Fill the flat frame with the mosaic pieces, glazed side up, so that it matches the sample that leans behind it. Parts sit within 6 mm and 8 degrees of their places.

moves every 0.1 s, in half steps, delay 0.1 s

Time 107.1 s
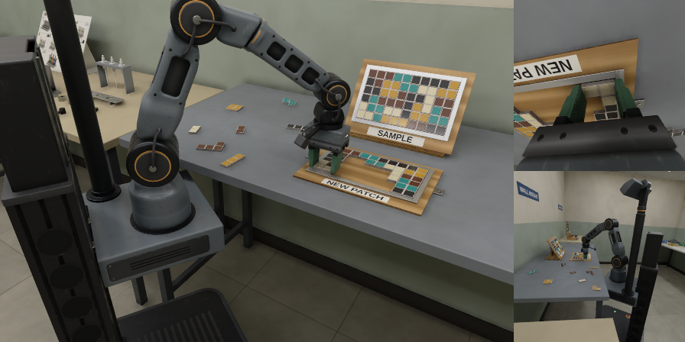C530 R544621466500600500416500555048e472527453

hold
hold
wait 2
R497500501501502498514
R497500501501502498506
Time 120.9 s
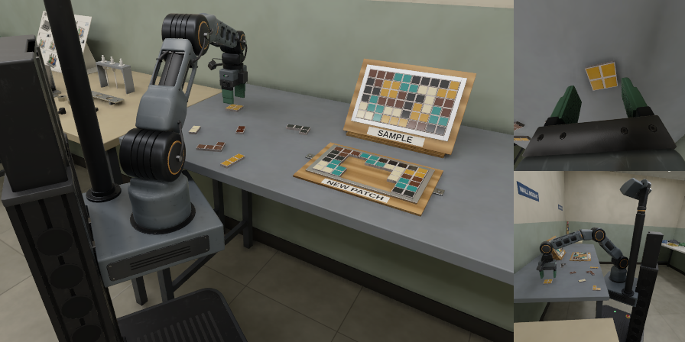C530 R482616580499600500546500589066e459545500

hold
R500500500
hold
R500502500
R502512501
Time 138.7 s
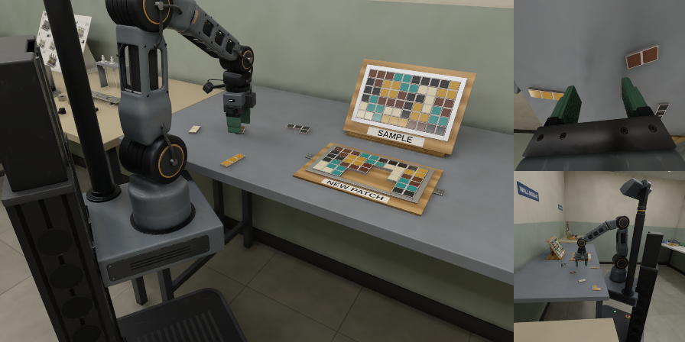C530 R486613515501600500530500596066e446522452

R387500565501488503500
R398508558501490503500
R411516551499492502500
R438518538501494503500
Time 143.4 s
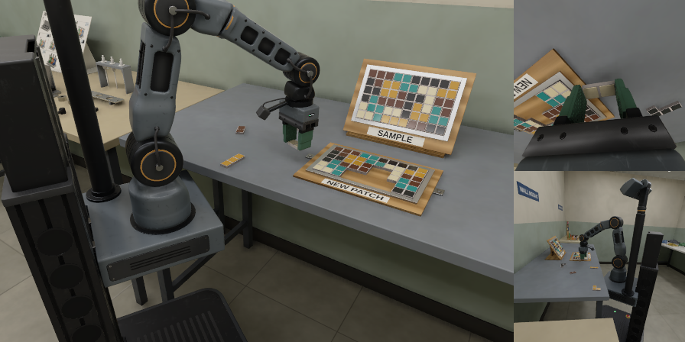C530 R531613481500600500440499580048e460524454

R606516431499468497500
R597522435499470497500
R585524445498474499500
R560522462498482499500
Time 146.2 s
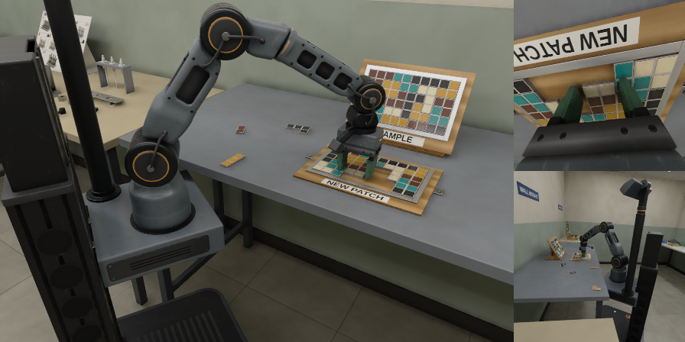C530 R562621460500600500417500555054e486534452

hold
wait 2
R500486500
R497472501500500500487
R481466506500502500500
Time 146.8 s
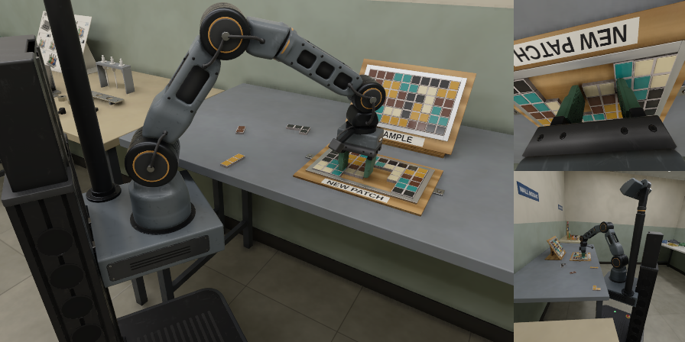C530 R563619460500600500417501555054e485534452

R460466516
R424474528500502500500
R393488541499504502500
R379496547499504502500
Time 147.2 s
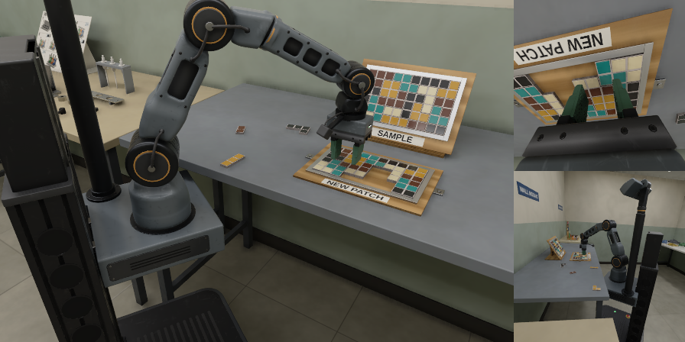C530 R550613465501600499418501557041e470527452

R379500547502504501500
R377502547502504501500
R375502546501506503500
R377500547
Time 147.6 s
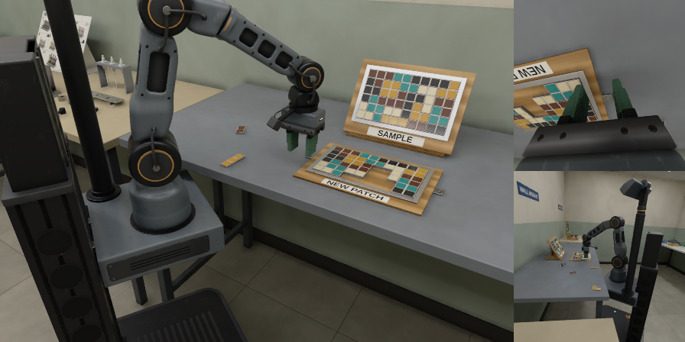C530 R523613476501600500420501559041e450522450

R381502547499504502500
R390510542500504500500
R405516536502504501500
R433518526
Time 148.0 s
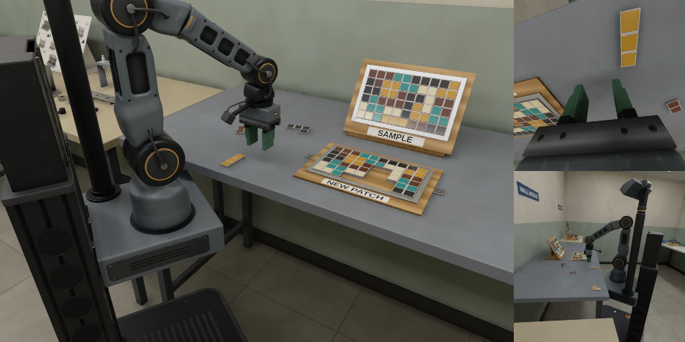C530 R498614485501600499421502562041e437522442

R460514516501502503500
R483508507
hold
hold
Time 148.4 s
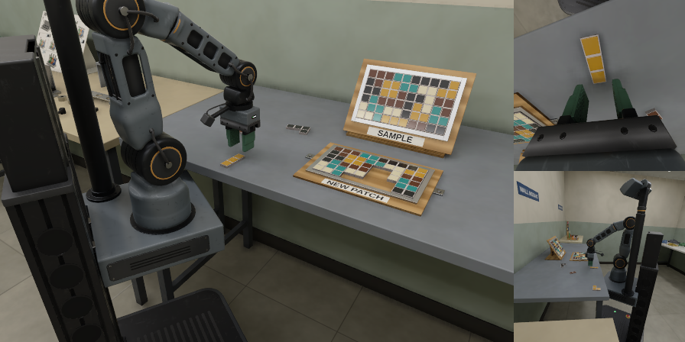C530 R491617488501600500422501563041e436522440

hold
R502512501
R502524501
R502526501
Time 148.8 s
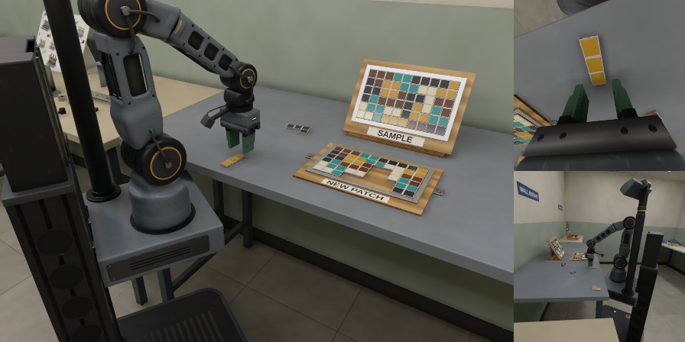C530 R491619488500600500422500563041e438522442

R502524501500498500489
R502518501
R500510500500500500500
hold
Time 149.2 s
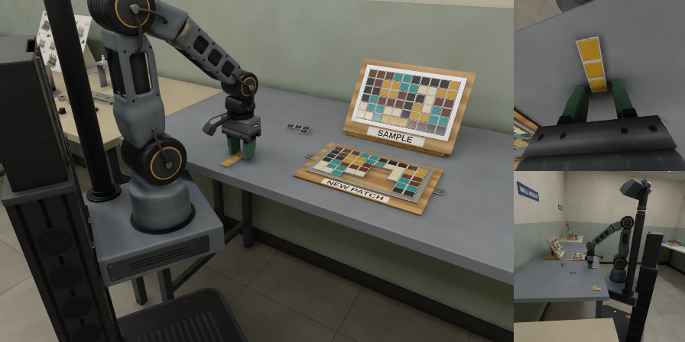C530 R491623488500600500422500562041e440522444

hold
R500500500500500500466
hold
hold
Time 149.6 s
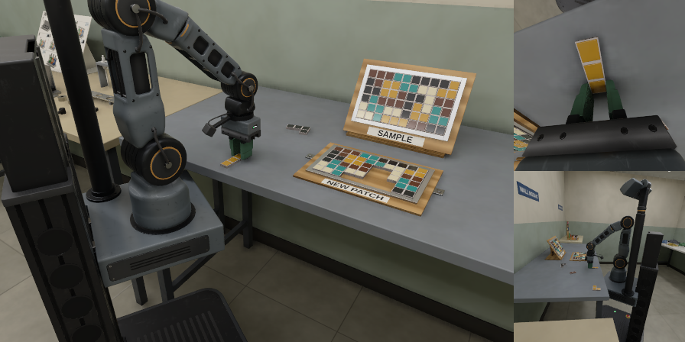C530 R491623488500600500422500562023e440522444

hold
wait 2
R500486500
R503472499500502500500
R515466492500508500500
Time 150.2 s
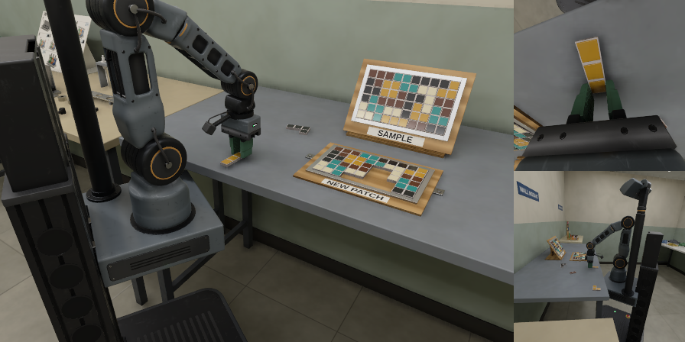C530 R491620488500600500422500563023e438522443

R536464483500520500500
R569468466500538500500
R598474450500552500500
R611486443498560499500
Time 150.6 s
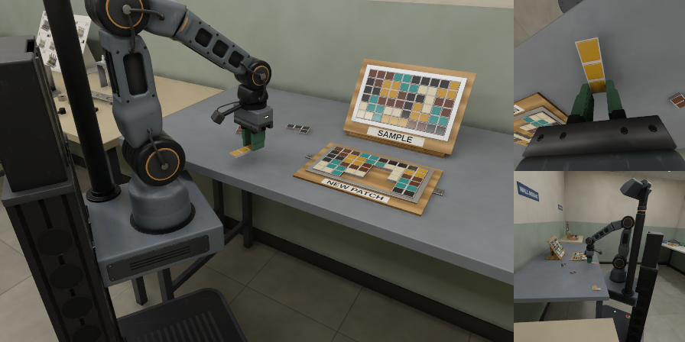C530 R505613481499600501441499581023e440522445

R614496442498562499500
R614500442498560499500
R616500441498562499500
R614500442498562499500
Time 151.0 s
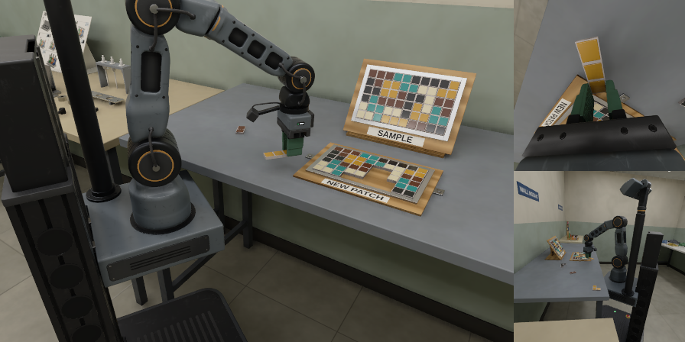C530 R527613470499600500478500598023e452522450

R614502442499562497500
R613508444499560497500
R613516444498560499500
R601522449500554500500
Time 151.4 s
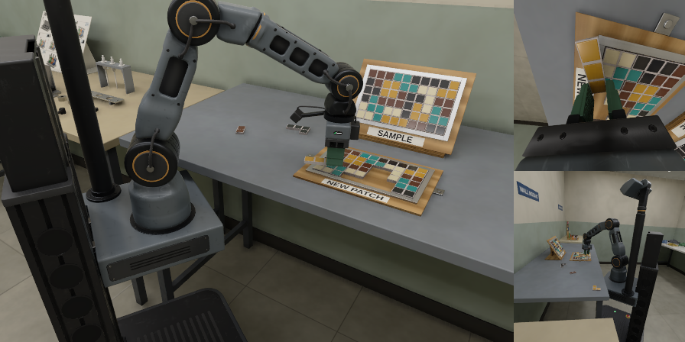C530 R554614455499600500530500595023e477529450

R588524456501548498500
R561520469499534497500
R536516483498520499500
R517508493
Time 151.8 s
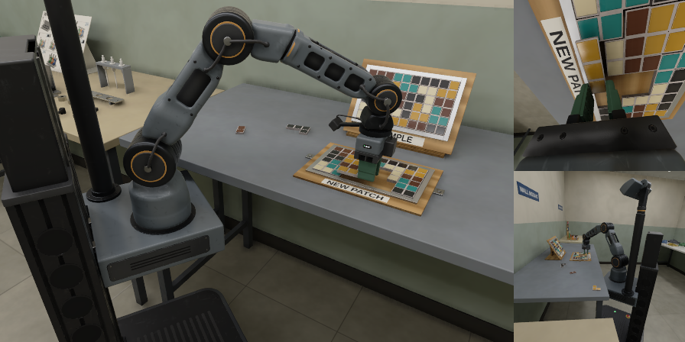C530 R568618448499600500554500584023e489537448

hold
hold
R500500500
hold
R500502500500502500500
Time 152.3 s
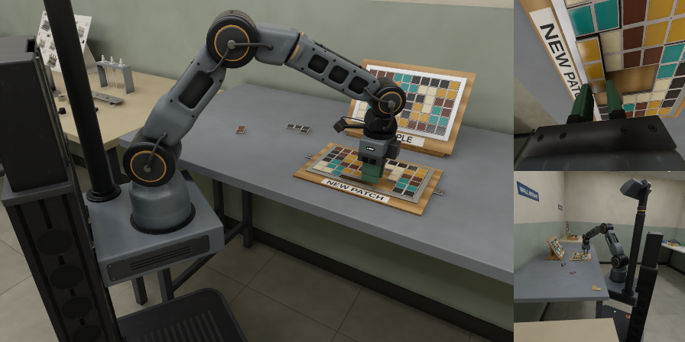C530 R569619448499600500555500584023e490537448

R500504500
R500508500
R500508500
R500508500
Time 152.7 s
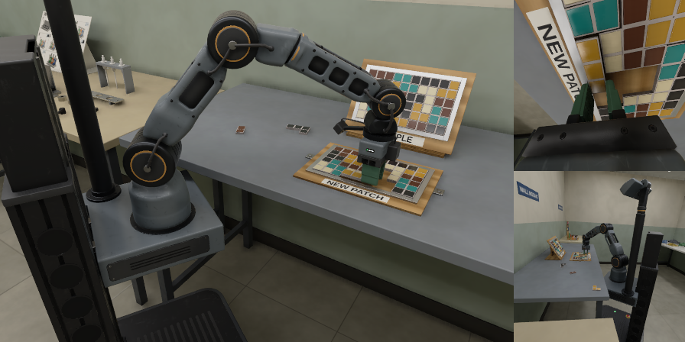C530 R569620448499600500556500583023e491538448

R500508500
R500508500
hold
R500502500
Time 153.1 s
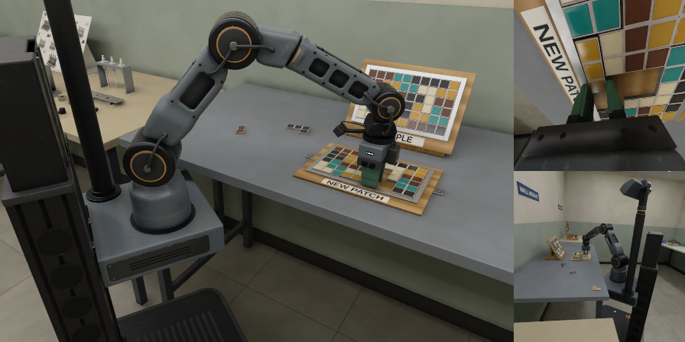C530 R569622448500600500556500583023e491538448

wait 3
R497500501
R496500500500498500515
R496500500500498500506
hold
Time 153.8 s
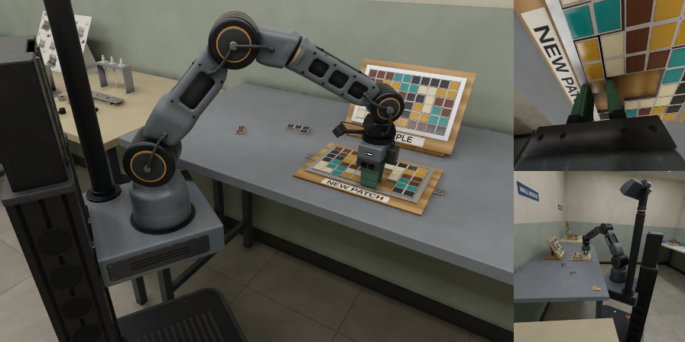C530 R568622448500600500555500584023e491538448

hold
hold
hold
R500486500
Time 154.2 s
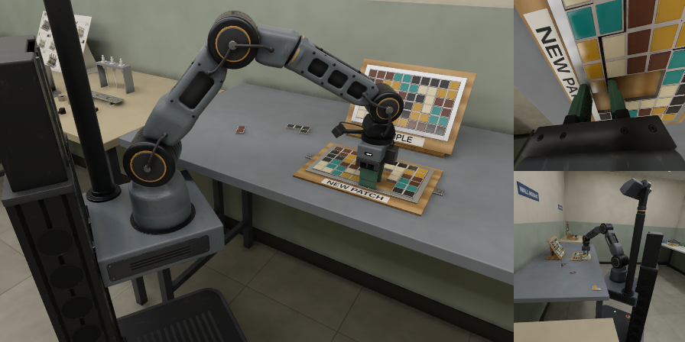C530 R568622448500600500555500584029e491538448

R497472501500502500512
R486464513500506500500
R473464531500510500500
R447472558500520500500
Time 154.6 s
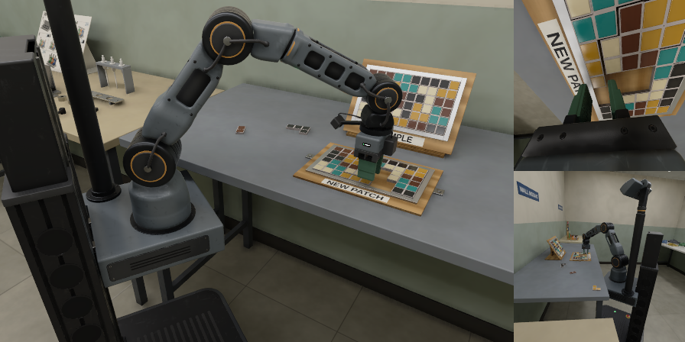C530 R565615451500600500558500581035e486534449

R425484580500530500500
R413492590500534500500
R412498592502536501500
R415500591502536501500
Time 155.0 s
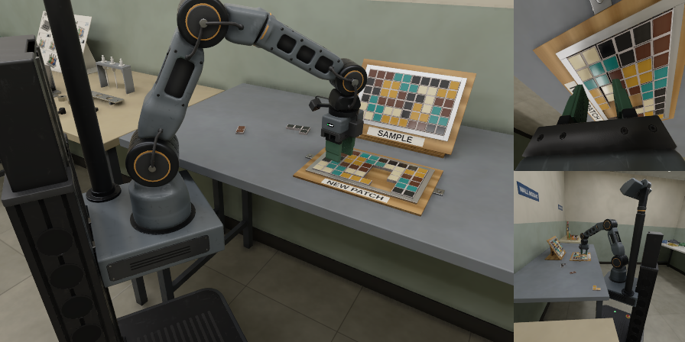C530 R548613470500600500577500564041e472527453

R415500591502536501500
R414500593502536501500
R412502592501536503500
R413502590501534503500
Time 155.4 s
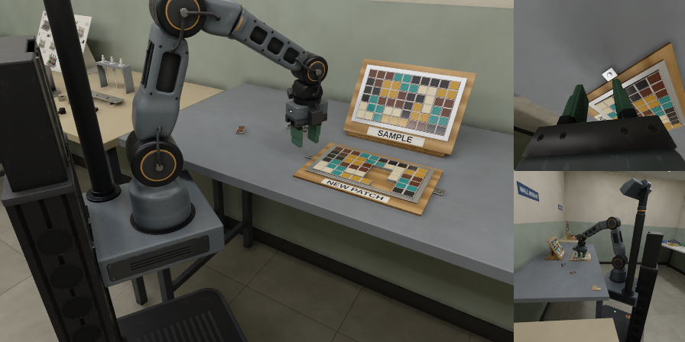C530 R529613490500600500591500541041e461524456

R413500594500534500500
R413500594500536500500
R414500593502536501500
R414500593502536501500
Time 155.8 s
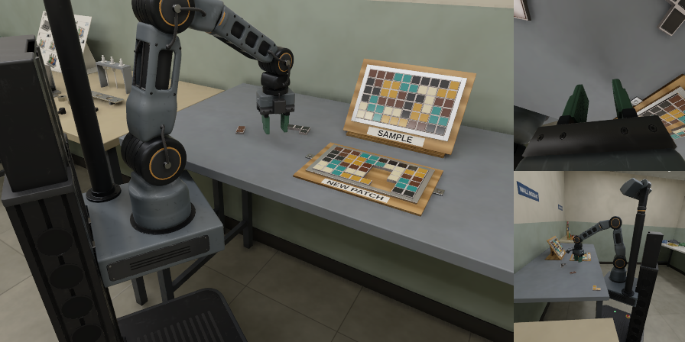C530 R510613510501600499599500516041e455523459

R415502591502534501500
R423510584502532501500
R434516571501528503500
R453518552501518503500
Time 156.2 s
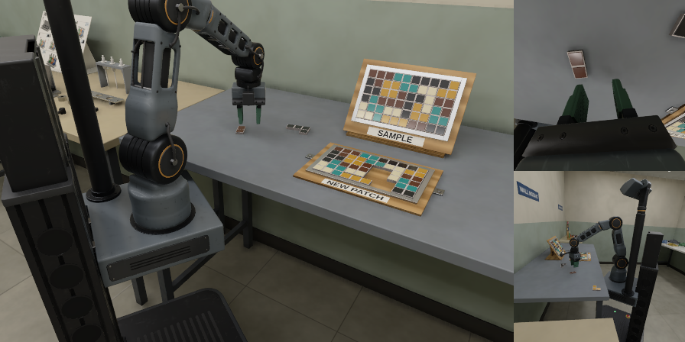C530 R493614528500600499600500492041e454524465

R473516531502510501500
R487508516502506501500
hold
hold
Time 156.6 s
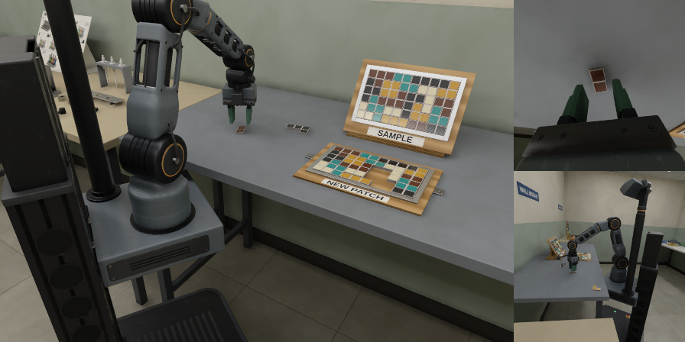C530 R489617533500600500599500487041e454525467

hold
R500512500
R501524498
R501528498
R499526497500500500489
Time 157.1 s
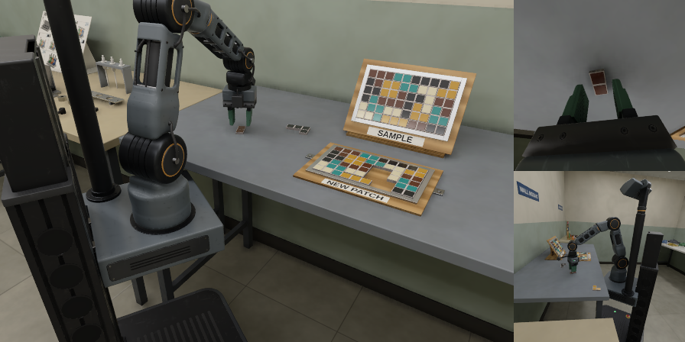C530 R489620532500600500599500487041e455526469

R498518499
R500510500
hold
hold
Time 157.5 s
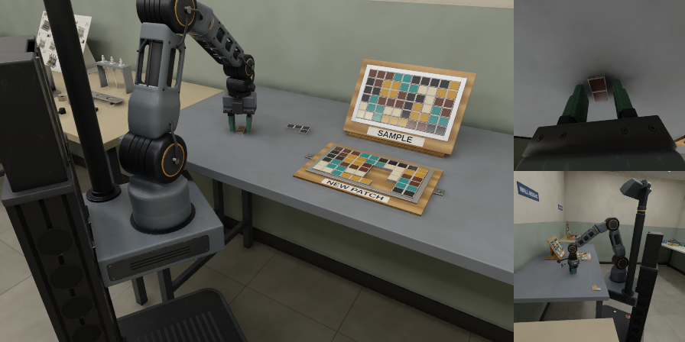C530 R489623532500600500599500487038e455526470

R500500500500500500466
hold
hold
hold
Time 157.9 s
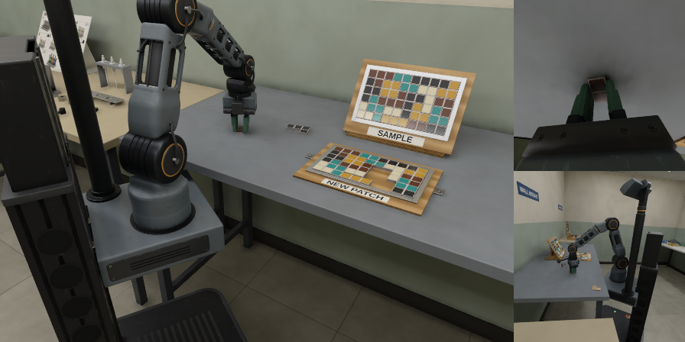C530 R489623532500600500599500487023e455526470

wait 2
R500486500
R503472499
R513464489500496500500
R525464473500490500500
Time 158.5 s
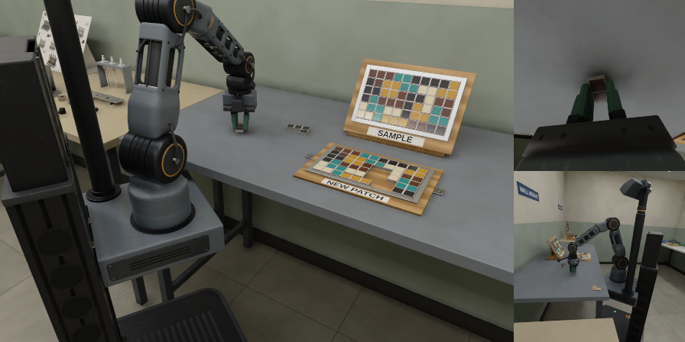C530 R489620532500600500599500487023e455526469

R550468447500480500500
R573474425500472500500
R584486417500470500500
R584496415498470499500
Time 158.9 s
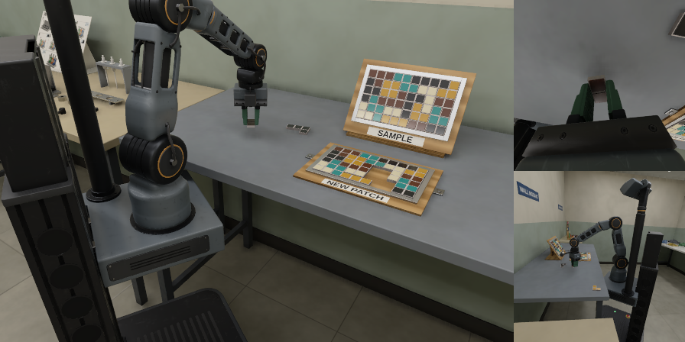C530 R502613519499600501600501504023e454523460

R583500414498470499500
R583500414499468497500
R584502415499468497500
R584502415498468499500
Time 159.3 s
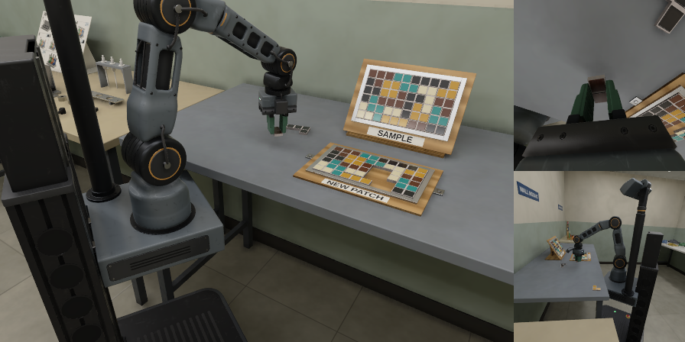C530 R518613502499600501597500524023e457524457

R584500415498468499500
R585500414498468499500
R584500415498470499500
R587500415499468497500
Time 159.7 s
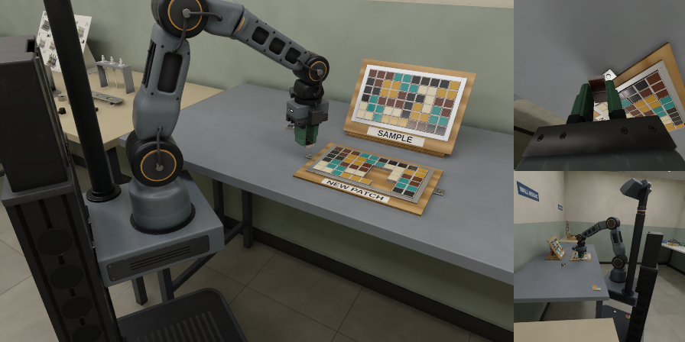C530 R539613481499600500587501549023e468526455

R584500415499468497500
R585502414498468499500
R585508414498468499500
R584516415498470499500
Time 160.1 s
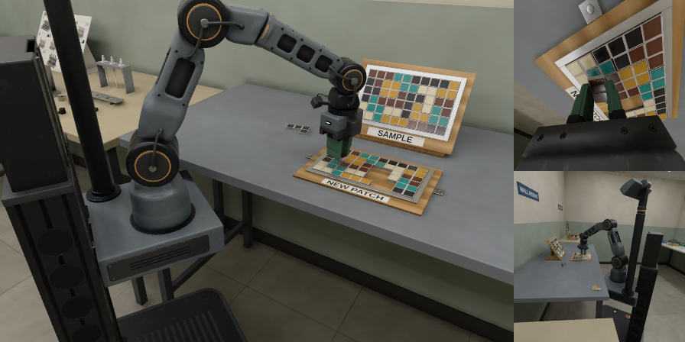C530 R554613465499600500575500566023e477530453

R575522424498472499500
R565524435500476500500
R548522455501484498500
R529516474499490497500
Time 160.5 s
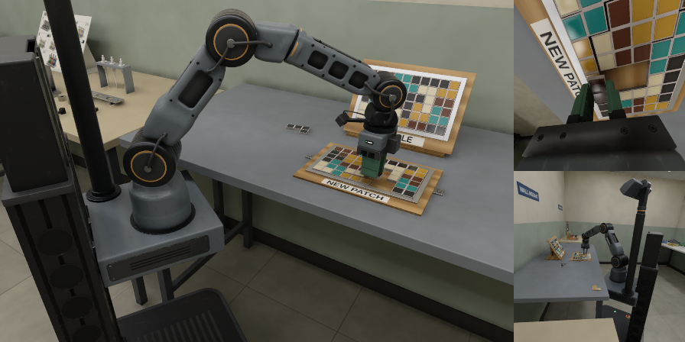C530 R571617448499600500559501581023e491538448

R513508489
R504504497500498500500
hold
R500500500
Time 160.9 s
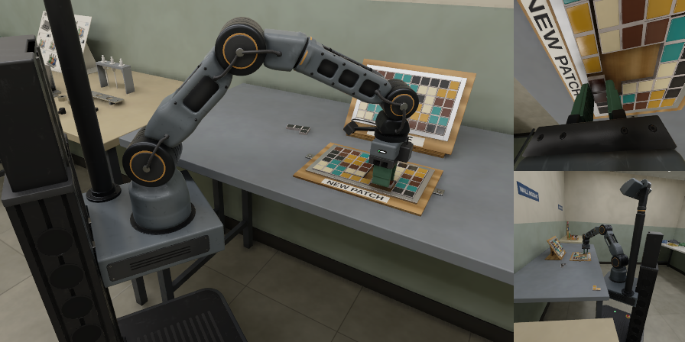C530 R574619444500600500555500583023e494541446

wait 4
R500502500
R500506500
R498508499
R498508499
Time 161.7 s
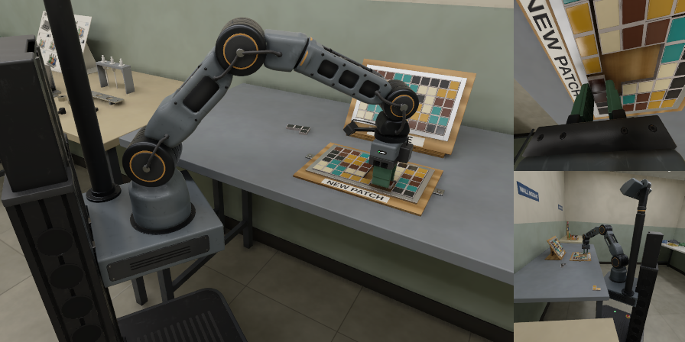C530 R574620444500600500555500583023e494541446

R500508500
R500508500
R500506500
R500504500
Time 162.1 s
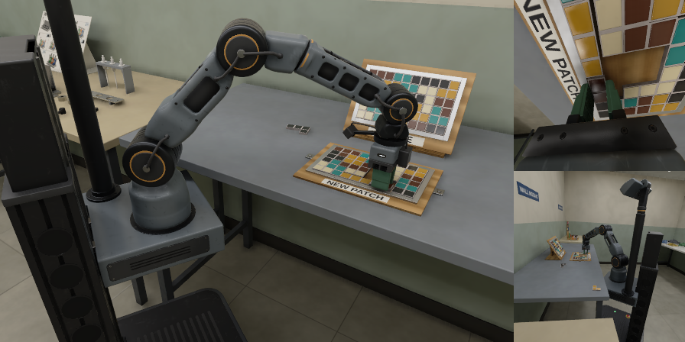C530 R574622444500600500555500583023e495541446

hold
hold
hold
R501500498
R500500496500500500514
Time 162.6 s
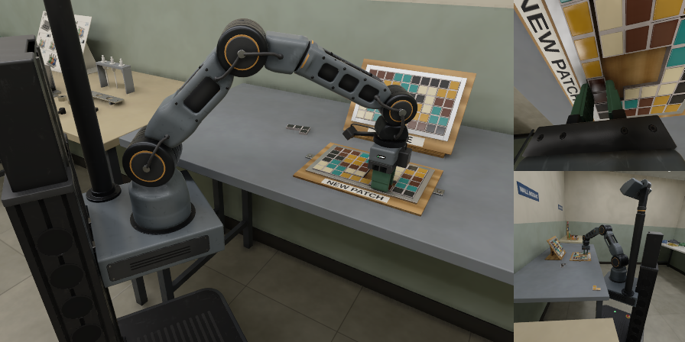C530 R574622444500600500555500583023e495541446

R500500496500500500506
hold
hold
hold
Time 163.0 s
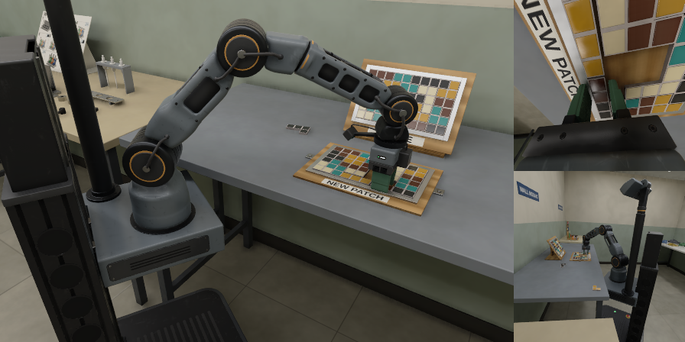C530 R574622443500600500555500583029e495541446

hold
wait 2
R499486502
R496472503500502500537
R484464510
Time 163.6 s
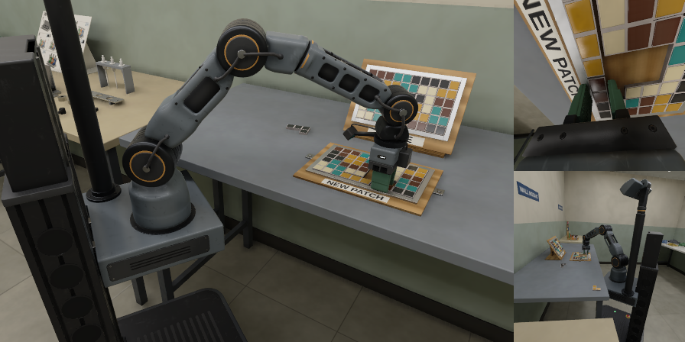C530 R574620444500600500555500583029e494540446

R465464520
R431472537
R401484552500502500500
R387492561
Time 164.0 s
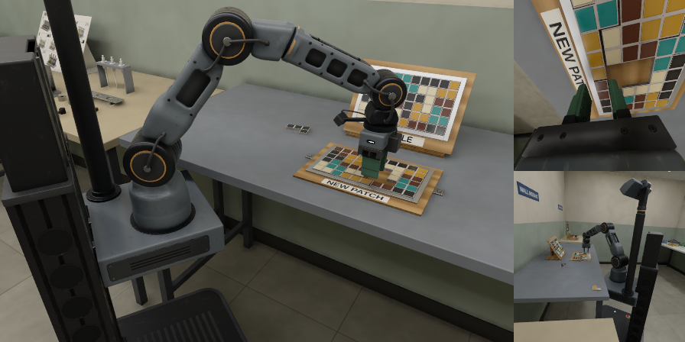C530 R563613450500600500556500583040e481531449

R385498562499502502500
R386502560
R386502560502502501500
R386500560502504501500
